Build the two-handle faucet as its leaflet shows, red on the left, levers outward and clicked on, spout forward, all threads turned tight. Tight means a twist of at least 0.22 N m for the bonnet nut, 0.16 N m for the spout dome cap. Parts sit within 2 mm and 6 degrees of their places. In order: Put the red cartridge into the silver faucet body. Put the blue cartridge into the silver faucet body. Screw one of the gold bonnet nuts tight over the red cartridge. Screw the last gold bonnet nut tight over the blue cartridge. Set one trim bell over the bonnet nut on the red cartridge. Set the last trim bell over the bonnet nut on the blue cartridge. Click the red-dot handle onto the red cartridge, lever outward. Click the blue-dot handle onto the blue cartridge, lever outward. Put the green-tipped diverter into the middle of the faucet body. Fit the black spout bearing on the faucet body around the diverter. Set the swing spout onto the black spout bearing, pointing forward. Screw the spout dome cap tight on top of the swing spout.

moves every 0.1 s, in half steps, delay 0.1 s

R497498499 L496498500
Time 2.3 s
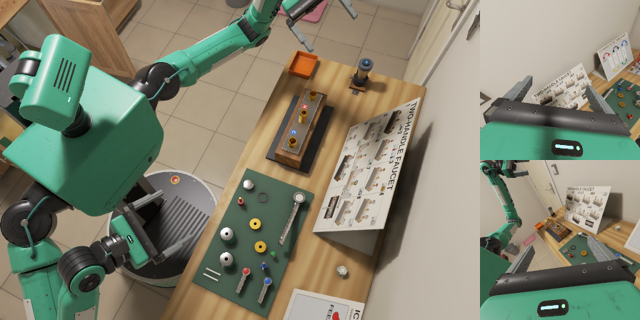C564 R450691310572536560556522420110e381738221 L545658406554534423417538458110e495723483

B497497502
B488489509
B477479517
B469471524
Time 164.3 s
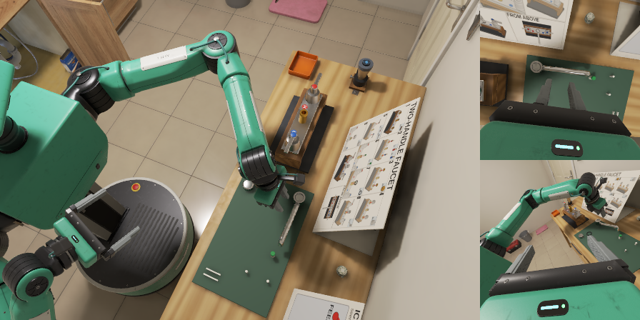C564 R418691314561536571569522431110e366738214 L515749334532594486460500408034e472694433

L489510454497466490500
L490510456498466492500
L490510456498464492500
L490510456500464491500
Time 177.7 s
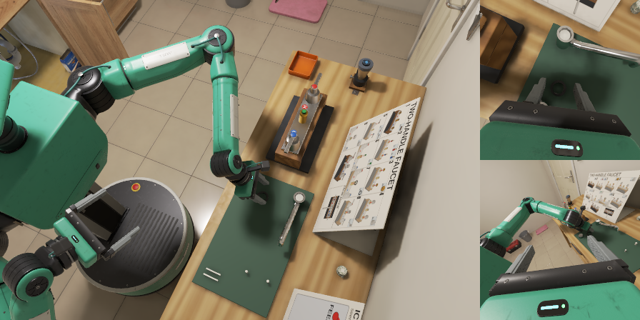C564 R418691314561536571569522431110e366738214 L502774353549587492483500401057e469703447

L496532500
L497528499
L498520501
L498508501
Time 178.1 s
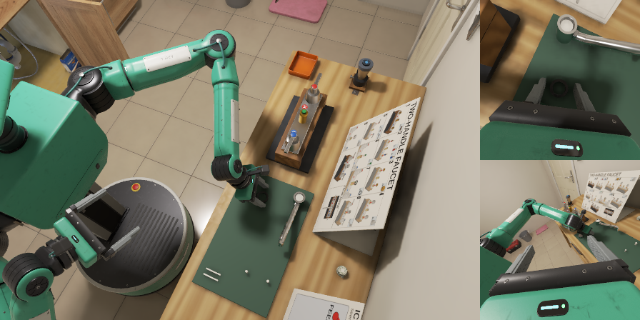C564 R418691314561536571569522431110e366738214 L502781353549587492483500402057e469707446

hold
L498498501
L498498501498500501460
L498498501498500501460
L498498501500500500460
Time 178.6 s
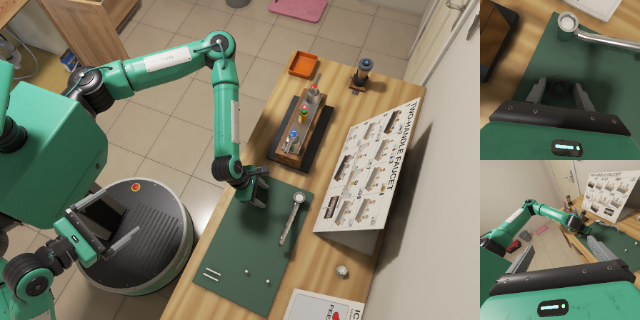C564 R418691314561536571569522431110e366738214 L502782353548587491483500402051e469708447

L498498501500500500490
L498498501500500500490
L498498501500500500490
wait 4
L498482501e502484499
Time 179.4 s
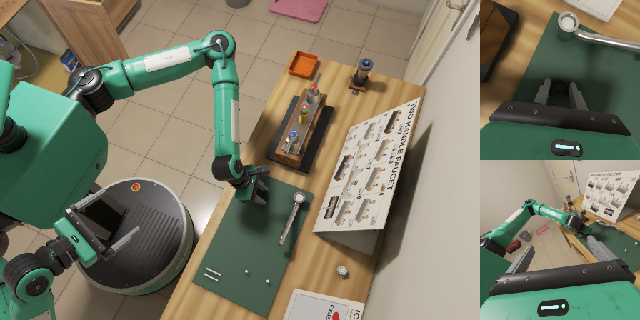C564 R418691314561536571569522431110e366738214 L502782353548587491483500402038e469708447

L498462501
L497442499
L498426501
L498410501
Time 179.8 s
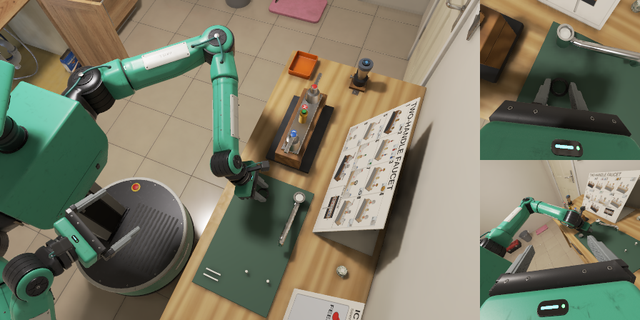C564 R418691314561536571569522431110e366738214 L502772353548587491483500402038e469703448

L499400503e494454510
L503400514e490454515
L510406531502498499500e485464526
L522426554502496499500e477476542
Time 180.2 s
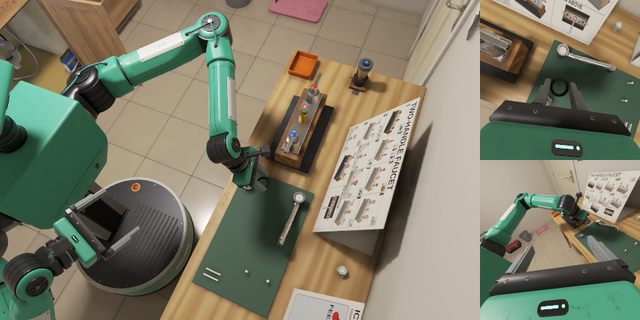C564 R418691314561536571569522431110e365738214 L503751355548587491483500401038e467694451

L533446573500494500500e471488552
L540468585500492500500e467502561
L541484592500490500500e467508557
L543492593500490500500e466510555
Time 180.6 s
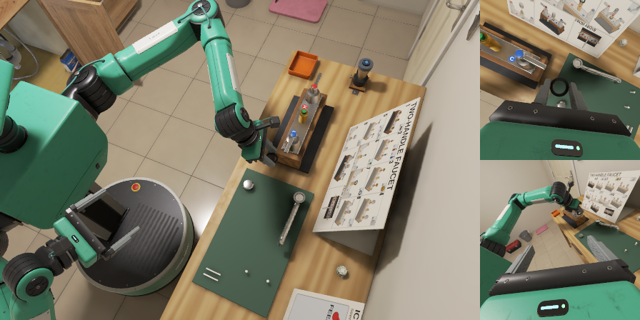C564 R418691314561536571569522431110e366738214 L510741372548587494488500401038e460691463

L541494592502492499500e466510550
L541494592502492499500e465512549
L542492593499492498500e465512544
L542494593499492498500e468512538
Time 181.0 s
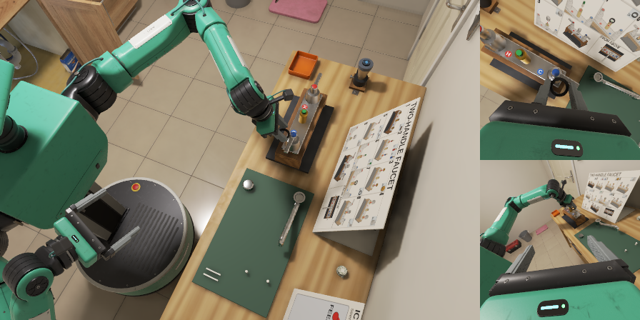C564 R418691314561536571569522431110e366738214 L520740392549587497494500400038e452693475

L539494588502492499500e473510530
L535500581502492499500e478510523
L529506566500492500500e483510518
L518514542e491508509
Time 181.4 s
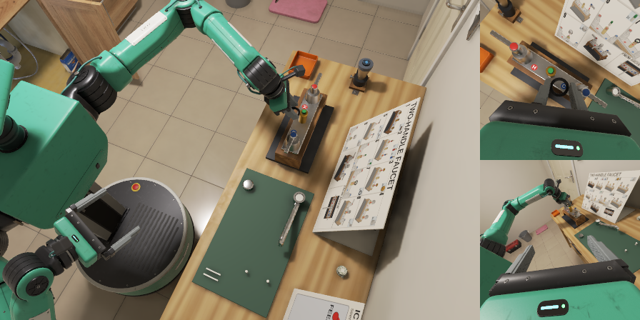C564 R418691314561536571569522431110e366738214 L529741411549587500500500400038e445696483

L509518520e496504505
L501512506
hold
hold
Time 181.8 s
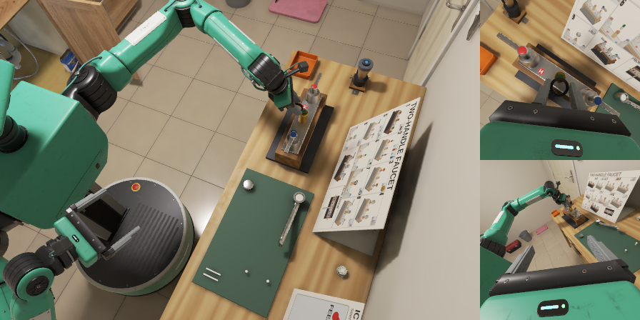C564 R418691314561536571569522431110e366739214 L532744415549587501501500400038e444697485

hold
hold
hold
L496498497
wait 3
L509498500
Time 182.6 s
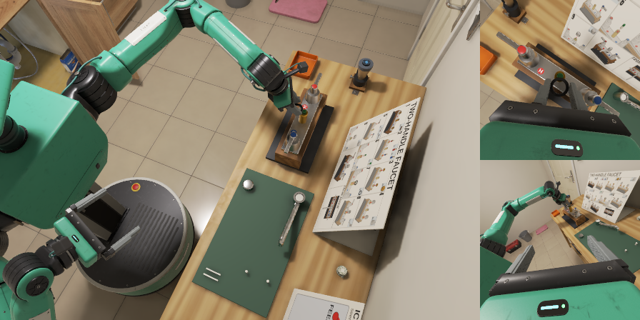C564 R418691314561536571569522431110e366738214 L531744415549587501501500400038e444697485

L520500498
L526508497
L525514500
L514516501
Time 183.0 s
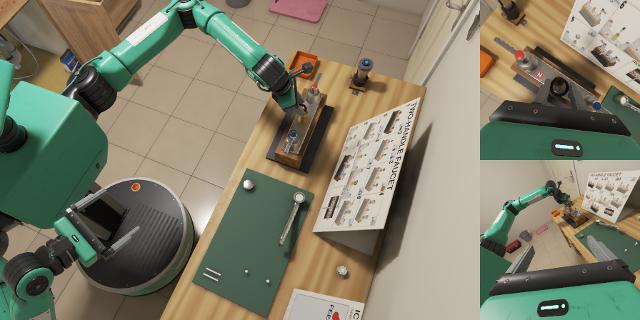C564 R418691314561536571569522431110e366738214 L535745415549587501501500400038e446697483

L503516501
hold
L497500499
hold
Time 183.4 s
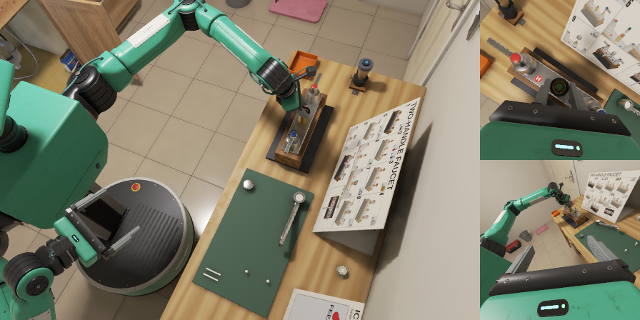C564 R418691314561536571569522431110e366738214 L538749415549587501501500400038e447698482

hold
L497500499
L497504499
L497508499
L497508499
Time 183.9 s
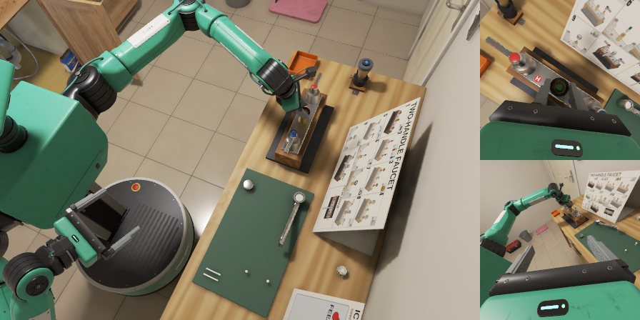C564 R418691314561536571569522431110e366738214 L538750415549587501501500400038e447698482

L497508499
L497508499
L497508499
L497508499
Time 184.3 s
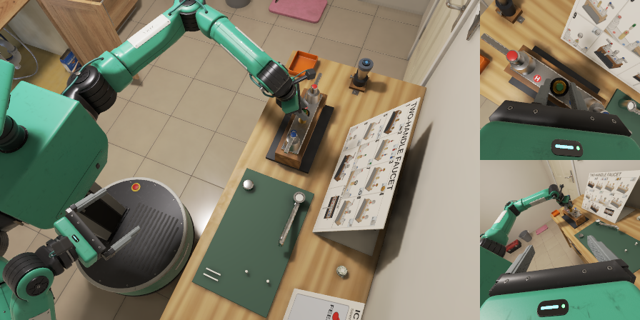C564 R418691314561536571569522431110e366738214 L538752415549587501501500400038e447699482

L497508499
L497508499
L497508499
L497508499
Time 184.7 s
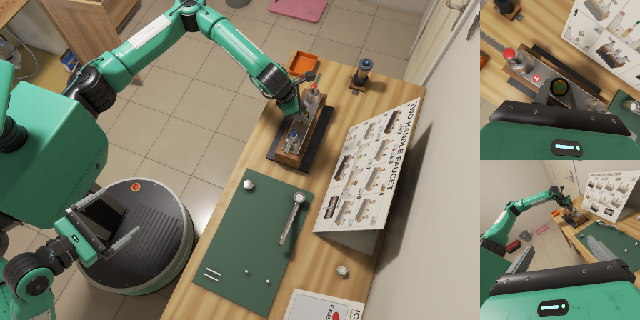C564 R418691314561536571569522431110e366738214 L538754415549587501501500400038e447699482

L497508499
L497508499
L499508498
L499508498
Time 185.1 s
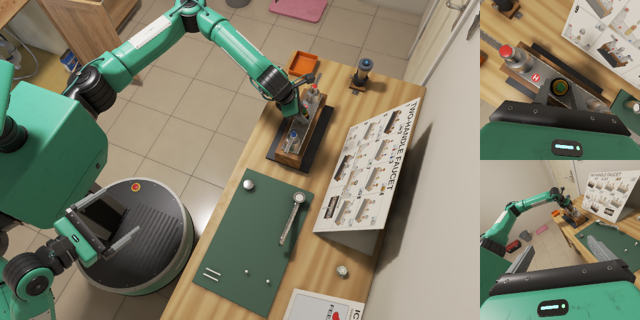C564 R418691314561536571569522431110e366738214 L538757415549587501501500400038e447700482

L496508497
L497508499
L499508498
L497508499
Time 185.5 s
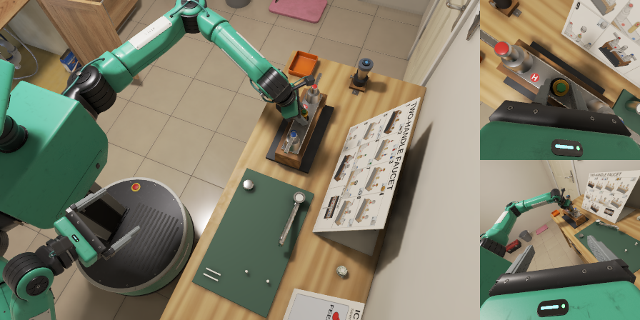C564 R418691314561536571569522431110e366738214 L538759415549587501501500400038e447701482

L496508497
L497510499
L499506498
hold
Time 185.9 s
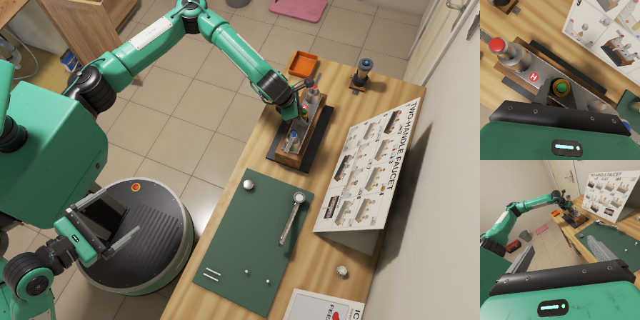C564 R418691314561536571569522431110e366738214 L537762415549587501501500400038e447701482

hold
hold
L499500498500500500520
hold
L497498499
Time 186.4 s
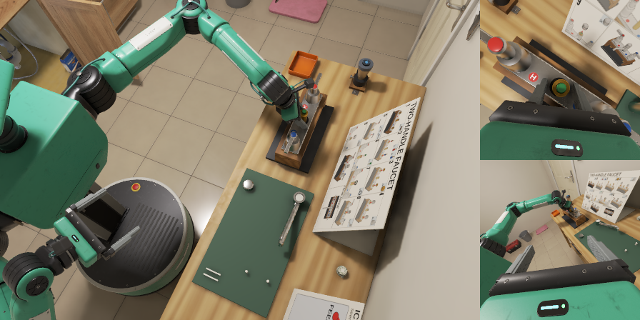C564 R418691314561536571569522431110e366739214 L538762415549587501501501400058e448702482

hold
L497486499
L497470499
L497448499e498484501
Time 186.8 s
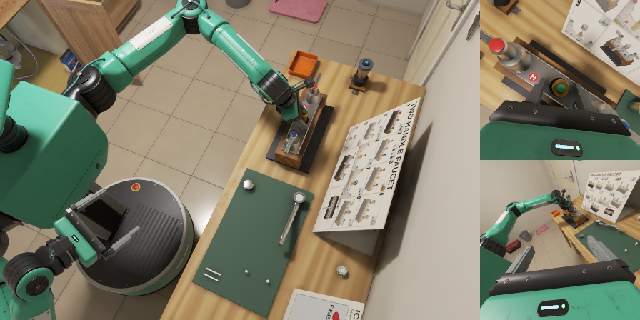C564 R418691314561536571569522431110e366738214 L538760415549587501501500400058e447701482

L497428499e501478497
L497418486500494500500e509476488
L493424463500484500500e528472467
L493444438501474497500
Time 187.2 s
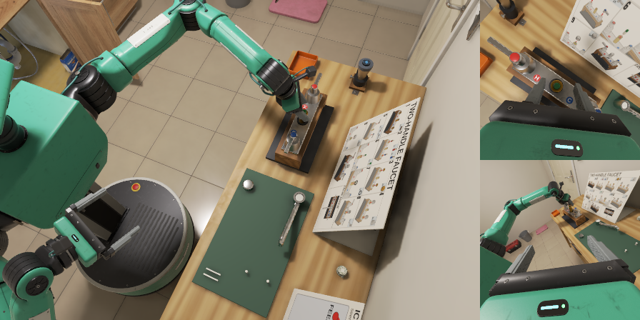C564 R418691314561536571569522431110e366738214 L537745413549587502505500400058e447697481

L491474421502468499500
L491494416502466499500
L491500416502464499500
L490500414501464497500
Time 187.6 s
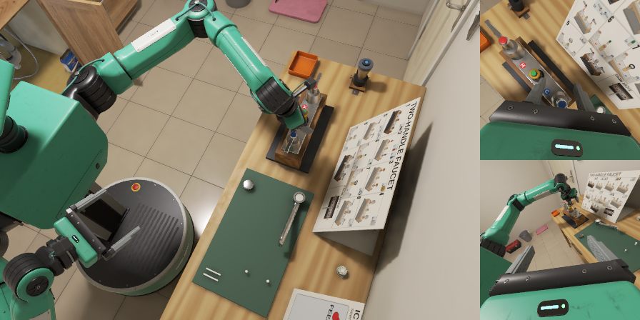C564 R418691314561536571569522431110e366738214 L536740396548587515529501404058e457692468

L488500415501464497500
L487500414502464499500e542484397
L487500414502464499500
L488498415504466498500
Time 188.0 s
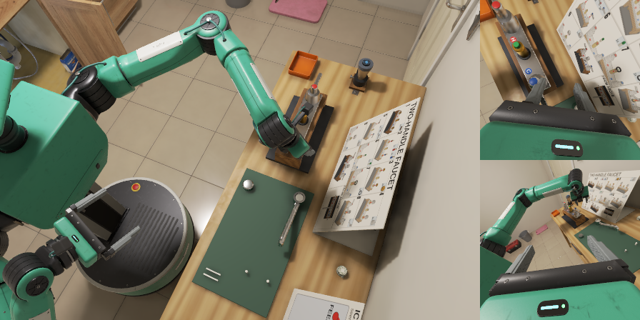C564 R418691314561536571569522431110e366738214 L534741377543586529555501416058e468690447

L488500415502466499500
L489508417501466497500
L488520415501466497500
L490544431502472499500
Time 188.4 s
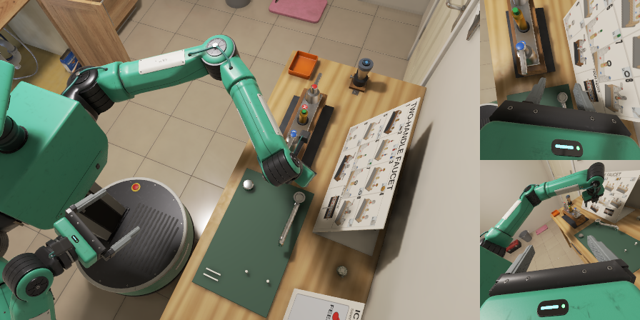C564 R418691314561536571569522431110e366738214 L532742358535584541575501434058e473689423

L493574458502482499500
L496590484499492498500
L498588496
L498570501
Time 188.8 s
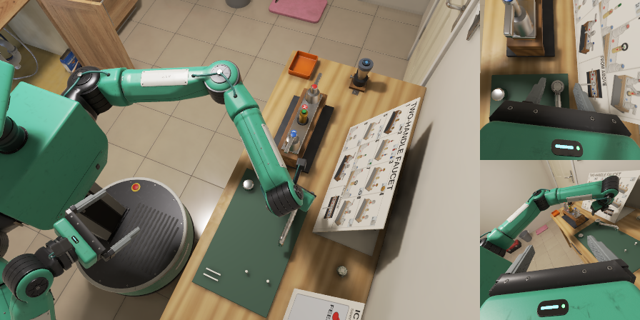C564 R418691313561536571569522431110e366738214 L531759350530584545582501443058e474698408

L498548501500500500500
L498526501
hold
hold
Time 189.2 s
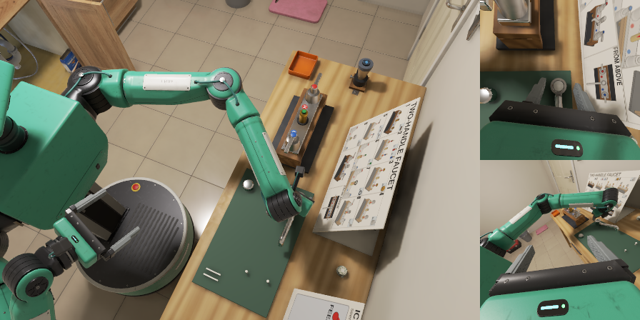C564 R418691314561536571569522431110e366738214 L531768350530584546582501443058e475704407

hold
L498498501
hold
L499498503
hold
L499498503
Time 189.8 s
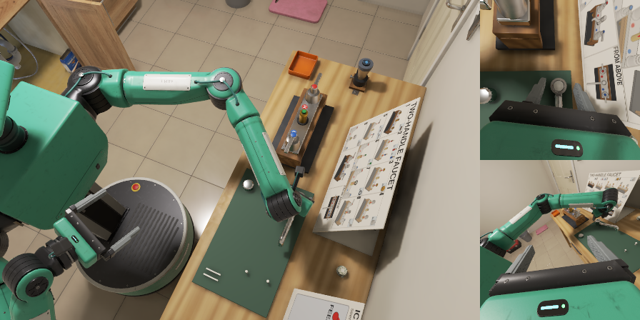C564 R418691314561536571569522431110e366738214 L531768350530584545582501443058e475704407

hold
hold
L496510502
L496522502
L499534503
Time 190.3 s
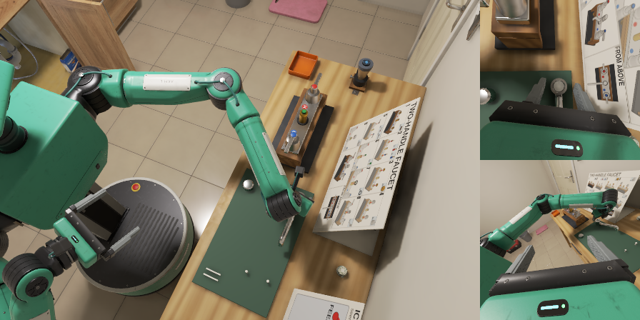C564 R418691314561536571569522431110e366738214 L531770350530584545582501443058e475704408

L498538501
L498536501
L498528501
L499516503
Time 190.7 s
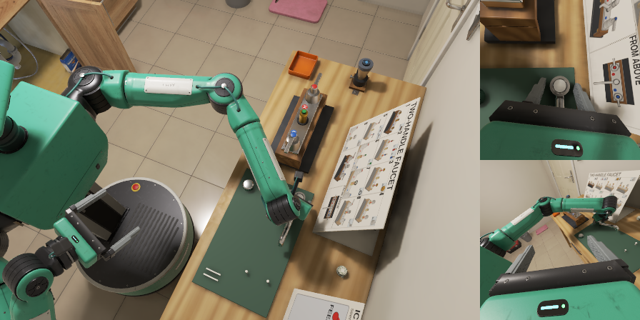C564 R418691314561536571569522431110e366738214 L531778350530584545582501443058e474709407

hold
L498498501
L498498501500500500460
L498498501500500500460
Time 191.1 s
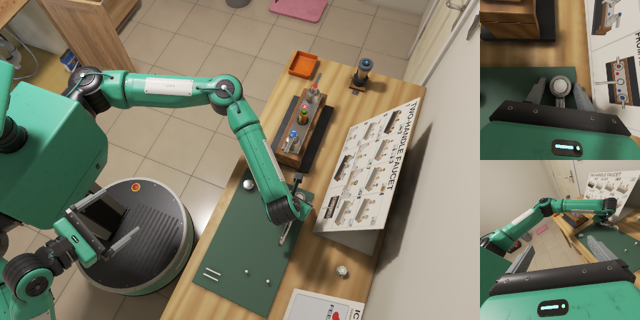C564 R418691314561536571569522431110e366738214 L531780350530584545582501443054e474710406

L498498501500500500460
L498498501498500501490
L498498501498500501490
L498498501500500500490
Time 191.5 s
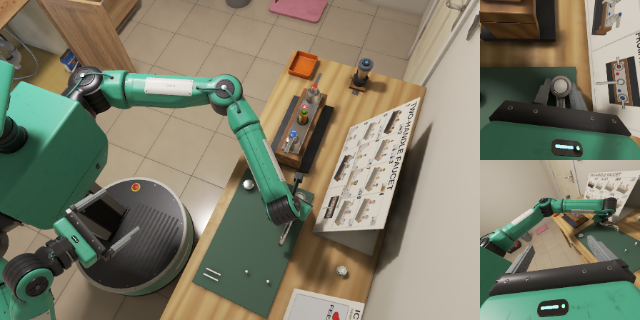C564 R418691314561536571569522431110e366738214 L531780350530584545582501443037e474710406

hold
hold
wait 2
L498480501
L498458501
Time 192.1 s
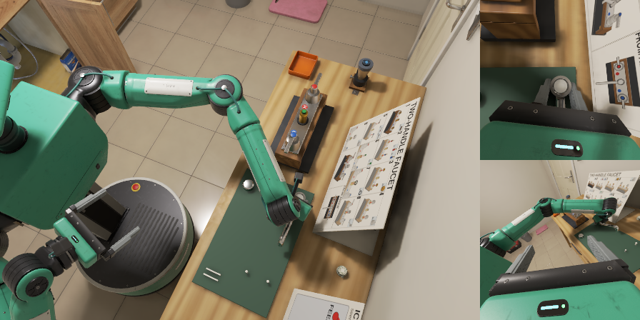C564 R418691314561536571569522431110e366738214 L531780350530584546582501443037e474710406

L498434501
Re498502501 L496418502e500456504
L496400502
L497392504500502500500
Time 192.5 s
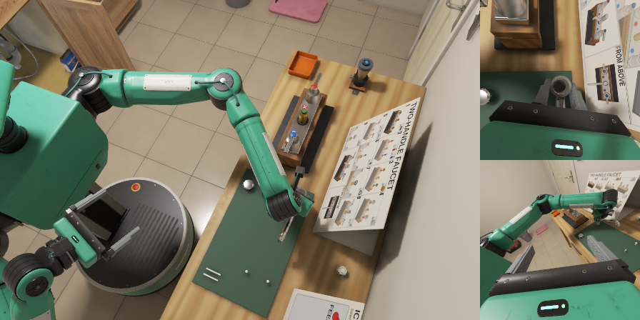C564 R418691314561536571569522431110e366738214 L531767350530584545582501443037e475703408

L500394516500510500500
L500404534498518501500
L500426550498528501500
L500454559498534501500
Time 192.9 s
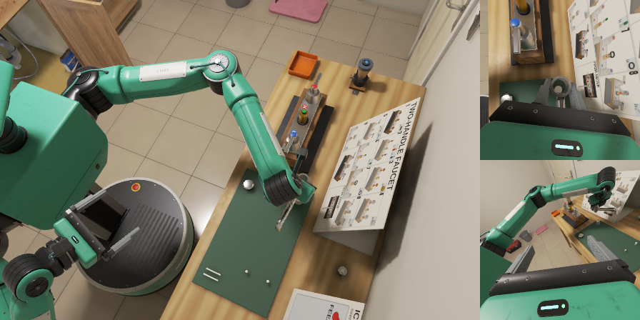C564 R418691313561536571569522431110e366738214 L531745354534584543578501437037e474691415

L501476561498536501500
L500488559498536501500
L498492560500536500500
L497494558500534500500
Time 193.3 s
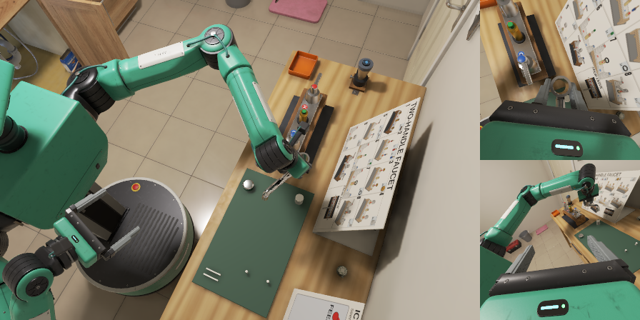C564 R418691314561536571569522431110e366738214 L531739367543585531557501418037e471688435

L498496560498536501500e471502582
L497498558498536501500
L496498559498536501500
L497496558499536503500
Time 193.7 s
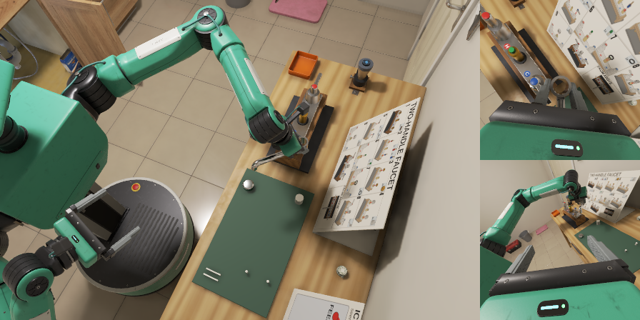C564 R418691314561536571569522431110e366738214 L532739380550585518533501405037e465689454

L497496558499536503500
L497496556498536501500
L495496557500536500500
L495496557500536500500
